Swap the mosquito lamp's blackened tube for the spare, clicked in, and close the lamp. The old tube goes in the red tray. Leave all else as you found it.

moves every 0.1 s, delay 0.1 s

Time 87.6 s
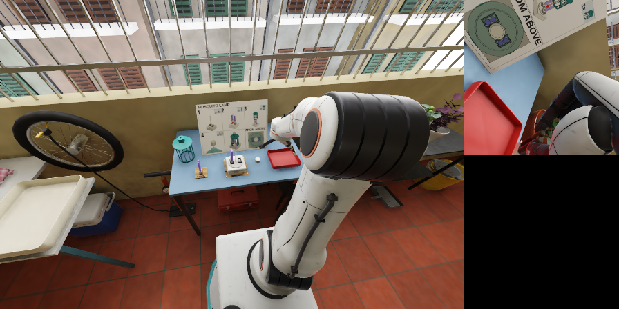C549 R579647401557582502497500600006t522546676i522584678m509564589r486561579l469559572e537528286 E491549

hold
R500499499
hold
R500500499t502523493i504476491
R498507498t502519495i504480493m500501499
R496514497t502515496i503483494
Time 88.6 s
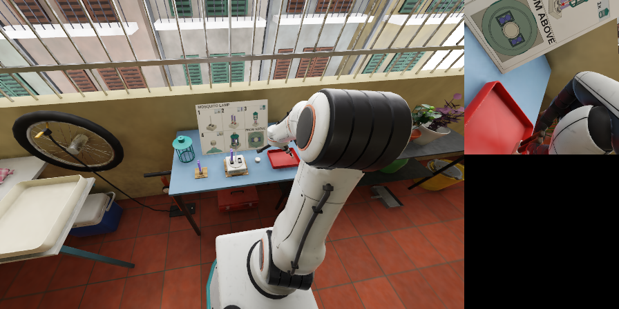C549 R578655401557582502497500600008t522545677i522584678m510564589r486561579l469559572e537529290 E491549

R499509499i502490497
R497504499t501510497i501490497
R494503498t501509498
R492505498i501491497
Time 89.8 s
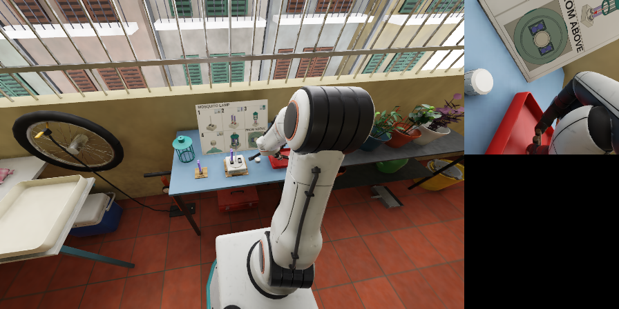C549 R569668400558582502497500600008t522545677i522584678m510564589r486561579l469559572e536533300 E491549

R497509499
R499506499
R500503499
R500500499
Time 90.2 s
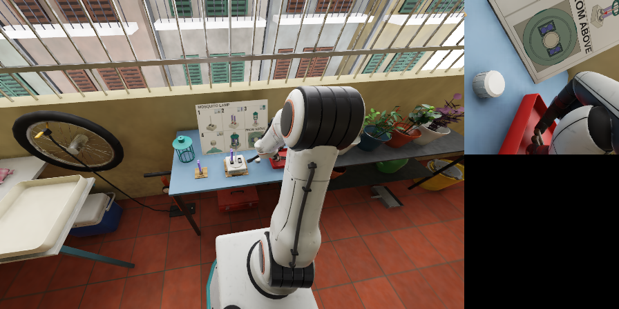C549 R568672400558582502497500600008t522544677i522584678m510564589r486561579l469559572e535534304 E491549

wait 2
Rt501507498i501494498
R501498499t500502500i500498500
Rt500499500i500501500
R500497499t500499500i500501500
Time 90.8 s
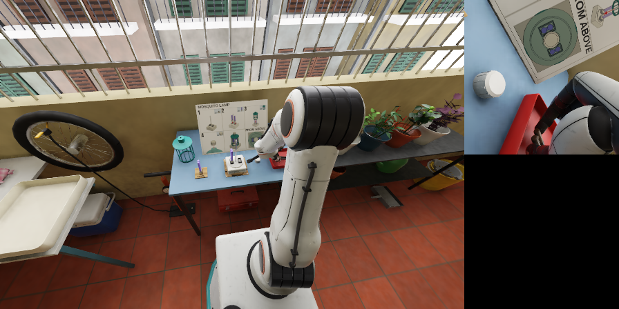C549 R568671400558582502497500600009t522544677i522585678m510564589r486561579l469559572e535534303 E491549

R500488499t500498500i500502500
R500477499t500498500
R498466500t500495500i499507500m500499502r500499502l500499502
R494459501t500490500i499512500m500496506r500496504
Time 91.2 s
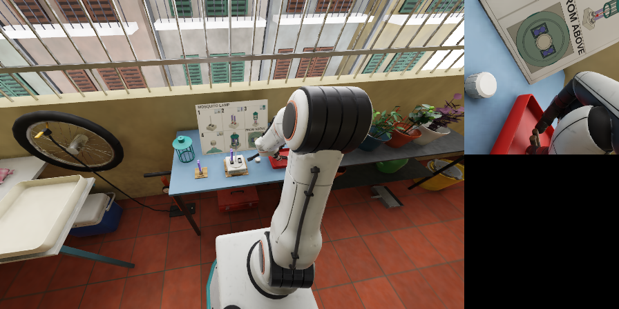C549 R568667400558582502497500600012t522542677i522587678m510564589r486561579l469559572e535532299 E491549

R483459504499500502500t500492500i499511500m499499508r500498509l500499506
R471466508499499504500i500507500m500497508r500499506l502496506
R461477511499499506500m499500510r500500504l501498508
R456487512499499507500m500500507r500500503
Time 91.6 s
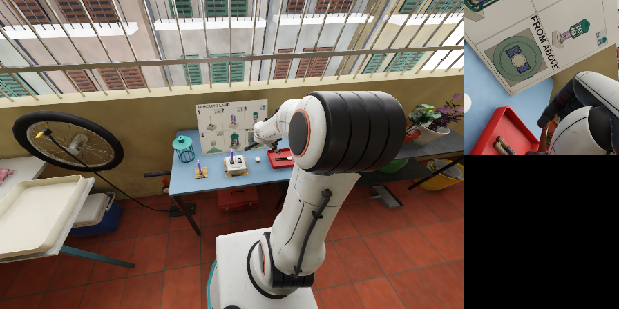C549 R561650402555583502496500600026t522533677i521599678m509562597r486558587l469557578e534529288 E491549

R453491513499498507500m500502505r500500503l500501504
R453492512499498507500r500500503l501500502
R453492511499498508500r500500503
R453492510499498508500m500500501r500500503l501499501
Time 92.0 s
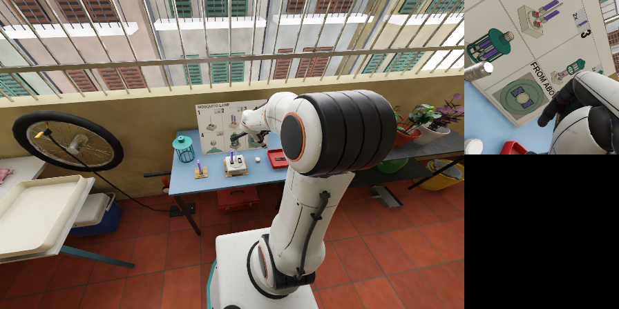C549 R540646408547588502494501600028t522532677i522601678m509562604r486558591l469556584e531529289 E491549

R452492508499498508500
R453492505499498508500
R453492500500498508500
R454492495500498508500
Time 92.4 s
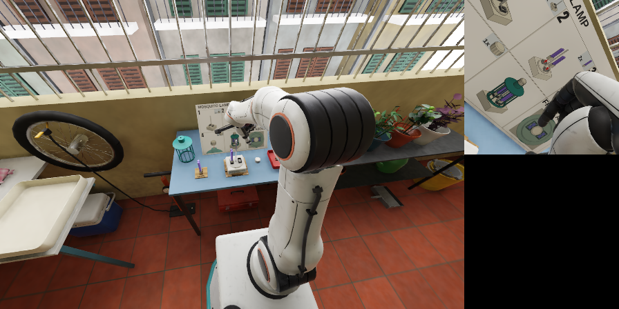C549 R519643411537593502491502600027t522532677i522601678m509562605r486557593l470555585e527530291 E491549

R454491489499498509500
R455491484499498509500
R457491479499498509500
R459492475499498508500
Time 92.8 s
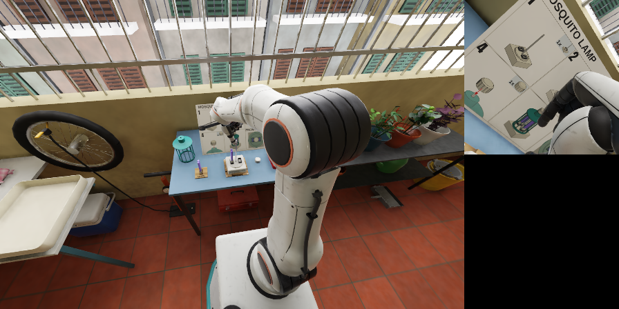C549 R498640407526596502488501599027t522532677i522601678m509562605r486557594l470555585e525529288 E491549

R461492472499499508500
R464493469499499508500
R464493468499498508500
R464493467498498508500
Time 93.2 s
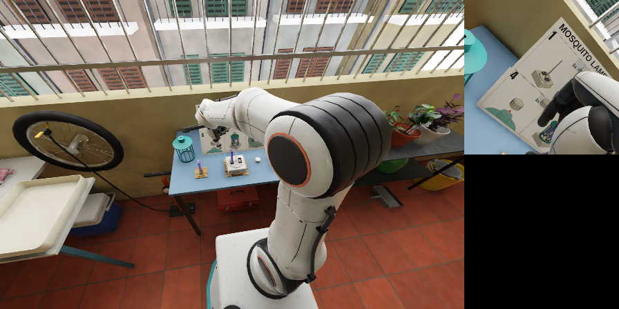C549 R480637396516599502486500599027t522532677i522601678m509562605r486557594l470555585e526528281 E491549

R464493467498498508500
R466494468498498507500
R469501471498499507500
R475509476498499506500
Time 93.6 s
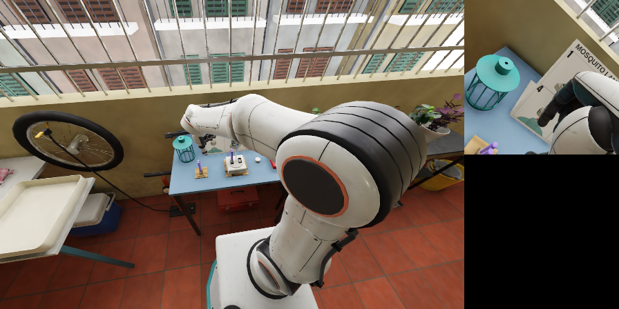C549 R464634382505600501483500599027t522532677i522601678m509562605r486557594l470555585e528527275 E491549

R485514485499499504500
R494515493
R499510498
hold
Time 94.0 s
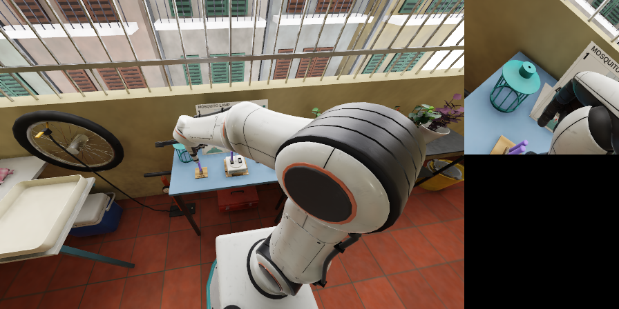C549 R456639375500600501482500598027t522532677i522601678m509562605r486557594l470555585e527527275 E491549

hold
hold
hold
hold
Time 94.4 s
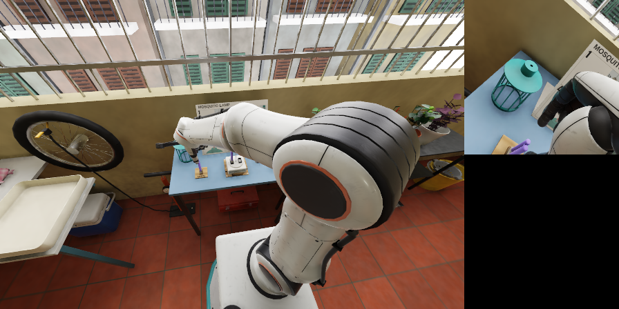C549 R456640375500600500482500598027t522532677i522601678m509562605r486557594l470555585e527527275 E491549

R503499500
hold
hold
R501500500
hold
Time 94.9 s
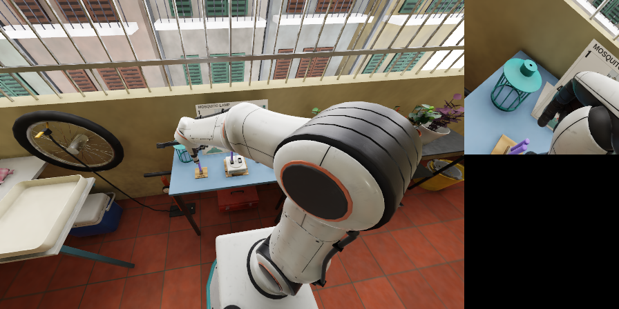C549 R456640375500600500482500598027t522532677i522601678m509562605r486557594l470555585e527527275 E491549

R501501500
R500508500500502500500
R500517500500503500500
R500523500500502500500
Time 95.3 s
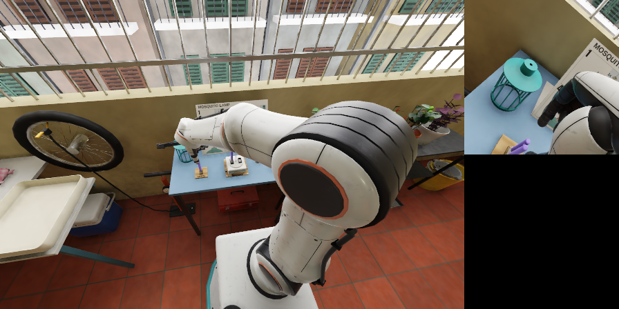C549 R456642375500600500483500599027t522532677i522601678m509562605r486557594l470555585e526527276 E491549

R501524499
R501521499
R501516499
R501508500
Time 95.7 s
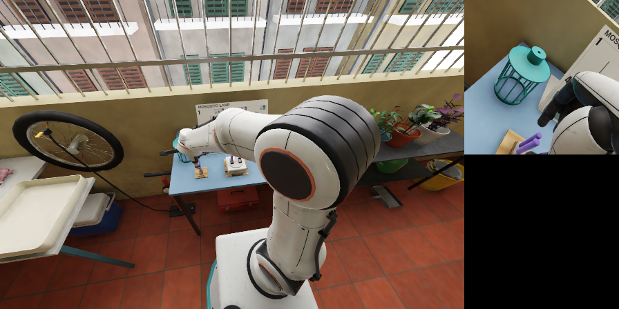C549 R456652375500600500485500599027t522532677i522601678m509562605r486557594l470555585e522528280 E491549

hold
hold
hold
Rt500504500i500497500
Rt500509500i500491500
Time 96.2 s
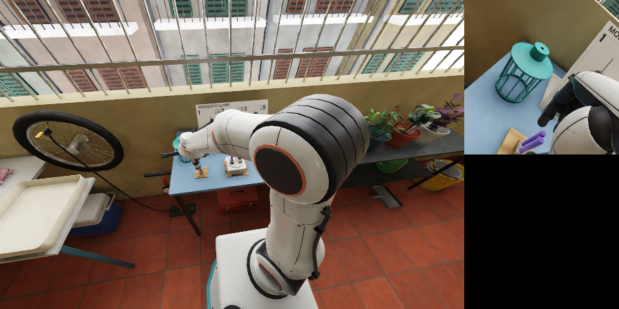C549 R456654375500600500485500599027t522532677i522601678m509562605r486557594l470555585e521528281 E491549

Rt500512500i500488500
Rt499512500i500487500
Rt500504500i500495500
Rt500507498i501491498m500500499r500500499l500501499
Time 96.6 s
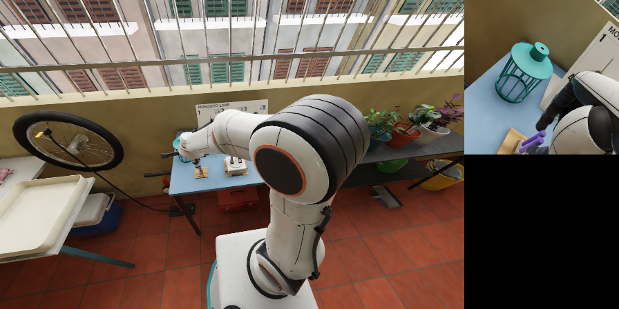C549 R456654375500600500485500599009t521544677i522589679m509562605r486557594l470555585e521528281 E491549

Rt502518494i503482494m500500496r500500496l500501497
Rt503528490i505473489m500499495l501500496
Rt503528490i505473489m500500495r500500496l501501496
Rt503529490i505472489m500500495r500500496l501501496
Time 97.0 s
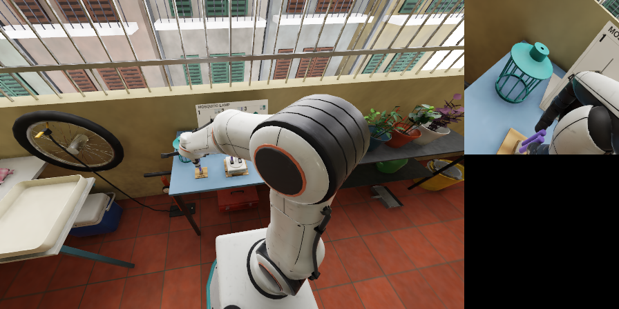C549 R456654376500600500485500599005t522547676i522585678m509562602r486557590l470556582e521528281 E491549

R501497499m500500496r500500496l501501497
R501492499m500500496r500501496l500501497
R501487499m500500496r500501496l500501497
R501484500500500500500m500500496r499501496l500501497
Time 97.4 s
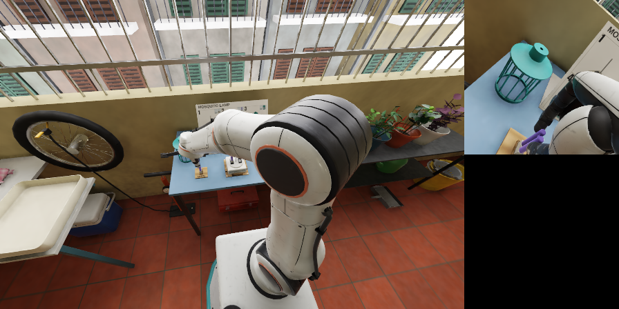C549 R456653375500600500485500599005t522547676i524585678m509562596r486558585l470557577e522528281 E491549

R501485500m500500496r499501496l500501497
R501491499
Rm500501497r500502498l500501498
hold
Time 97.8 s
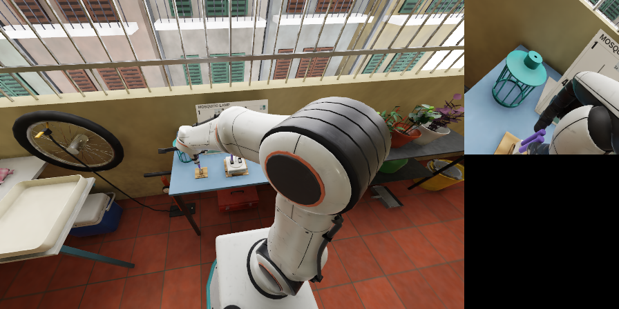C549 R456647375500600500485500599005t521547676i524585678m510562591r486559581l469559574e524527278 E491549

R501500500
hold
hold
R502488500
R504476500t505528490m500501500r499501499
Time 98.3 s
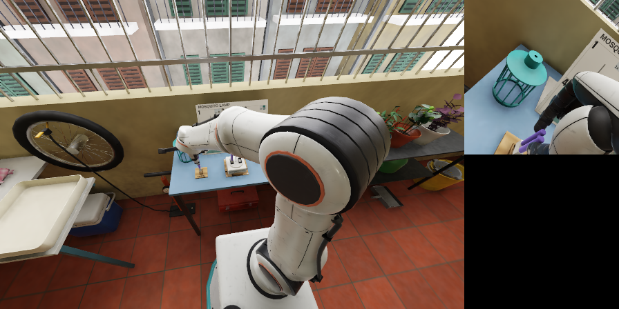C549 R456647375500600500485500599005t521547676i524585678m510563589r486560580l469559572e524527278 E491549

R508464501
R513457502
R521456504500501500500
R529458506
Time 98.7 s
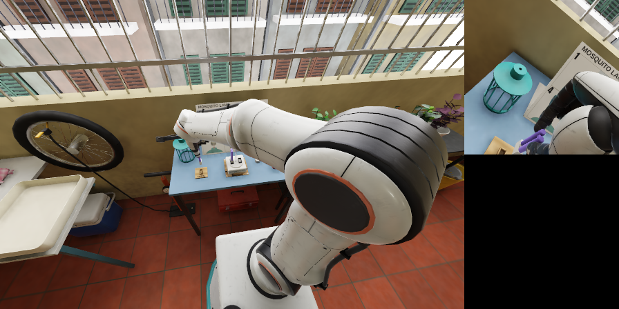C549 R460631376500600500485499599006t522547676i524585678m510564589r485561579l469559572e530526272 E491549

R535461507500501499500
R539464507500502499500
R541467508500502499500
R542468508500502499500
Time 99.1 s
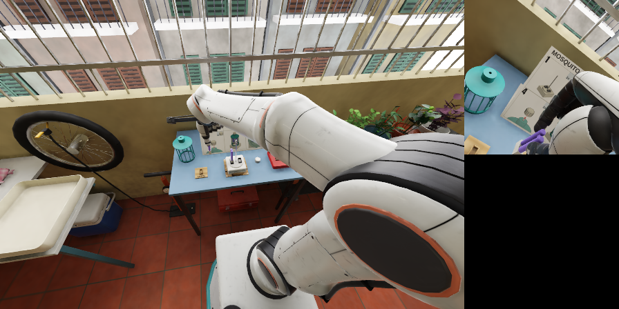C549 R475615379500600501488499599006t522547676i524585678m510564589r485561579l469559572e537526263 E491549

R542469508
R541468508500502499500
R542469508
R543474509500502498500
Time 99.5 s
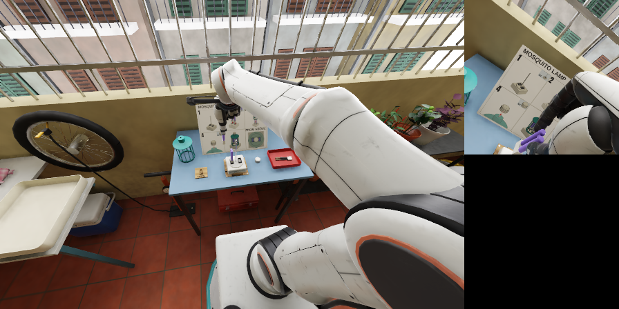C549 R492601383499600501490499599006t522547676i524585678m510564589r485561579l469559572e539527255 E491549

R542492509501502498500
R538513508
R525534504500501499500t505529489
R512547502
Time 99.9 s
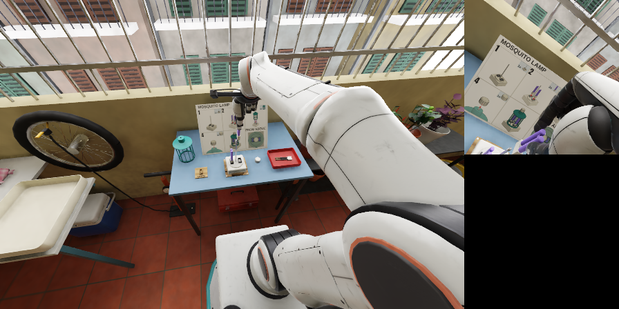C549 R509601387500600502491498600006t522547676i524585678m510564589r485561579l469559572e537527252 E491549

R503552500
R500551499
R499549499
R499544499
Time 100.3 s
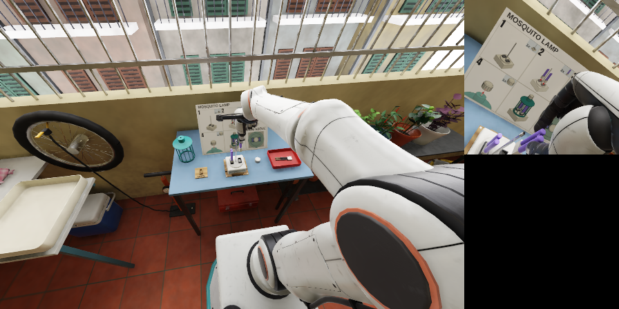C549 R510623387501600501492499600006t523548676i524585678m510564589r485561579l469559572e536526257 E491549

R500533499
R500522499
R500511499
hold
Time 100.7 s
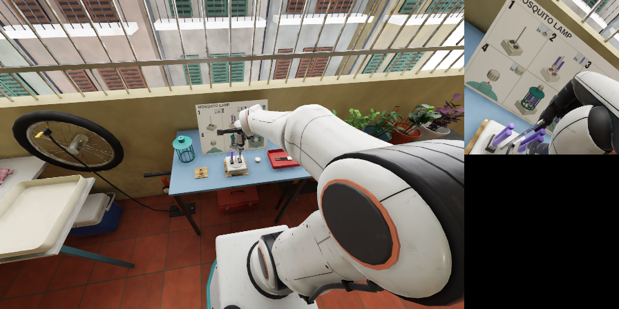C549 R510636387501600501492499600005t523548676i524585678m510564589r485561579l469559572e535526263 E491549

hold
hold
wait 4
R500501500500499500500
R500503500500497500500
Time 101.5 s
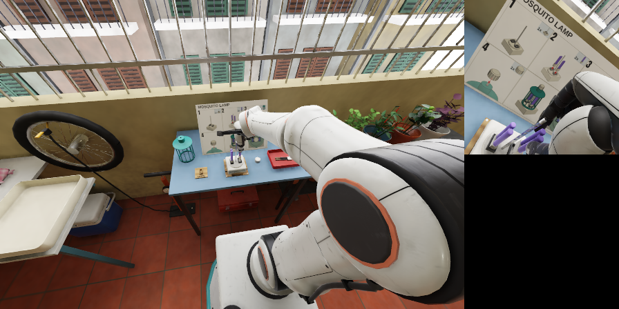C549 R510636387501600502492498600005t523548676i524585678m510564589r485561579l469559572e535526263 E491549

R501503499501496500500
R501503499501497500500
R501503499501497500500
R500505499500497500500
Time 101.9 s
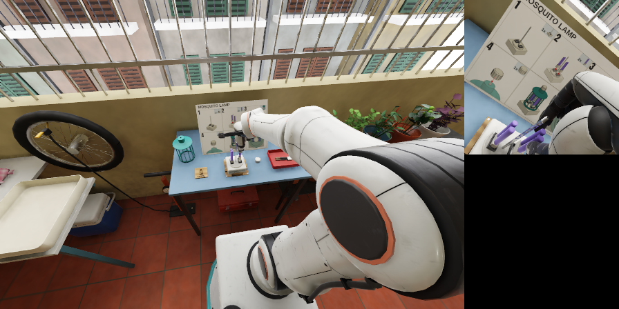C549 R510638387501600503488497599005t523548676i524585678m510564589r485561579l469559572e535526263 E491549

R500506500
R501507500
R501507499
R501506499
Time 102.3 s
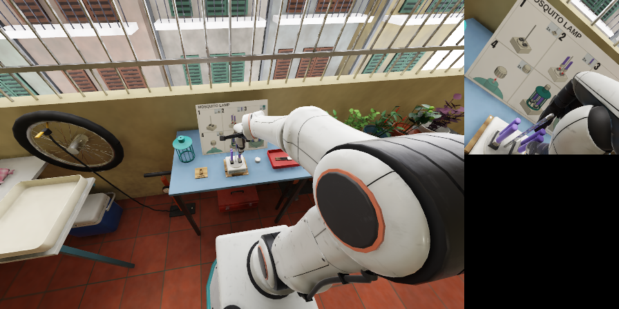C549 R510641387502600503485498599005t523548676i524585678m510564589r485561579l469559572e534526265 E491549

R500504499
hold
hold
R501499500
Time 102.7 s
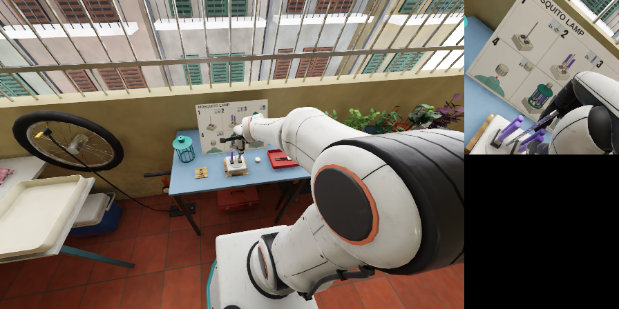C549 R510642387501600503485497599006t523548676i524585678m510564589r485561579l469559572e534526266 E491549

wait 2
R500502499
R500505499
R501507500t505528490
R501507499
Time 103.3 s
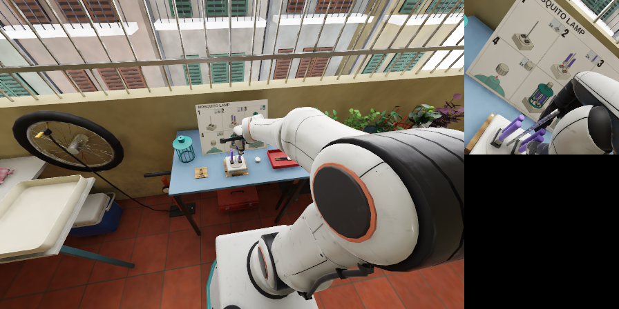C549 R510643387501600503485497599005t523548676i524585678m510564589r485561579l469559572e534526267 E491549

R501510498
R501512498
R501511498t501528490i503471489
R501511498
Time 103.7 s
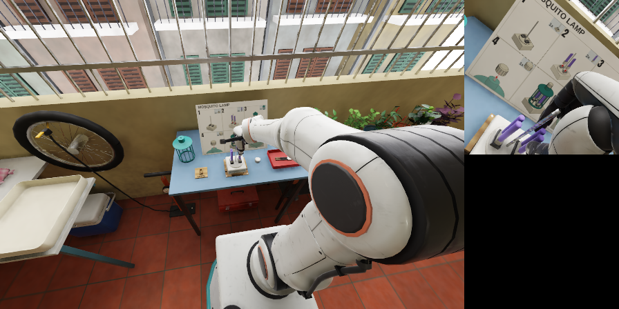C549 R510644388501600504485497599005t524548676i524585678m510564589r485561579l469559572e534526268 E491549

hold
hold
R501507498
R501503498
R501499499
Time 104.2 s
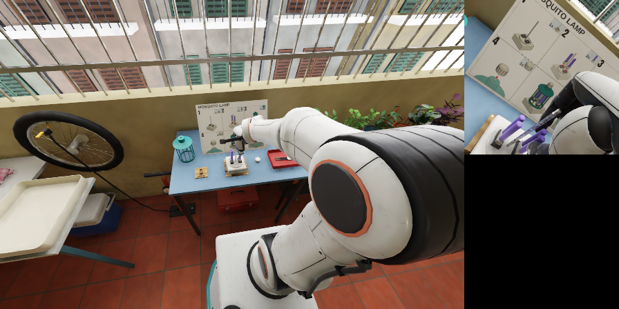C549 R510644388501600504485497599005t522548676i522586678m510564589r485561579l469559572e534526268 E491549

R501496499
R501496499
hold
hold
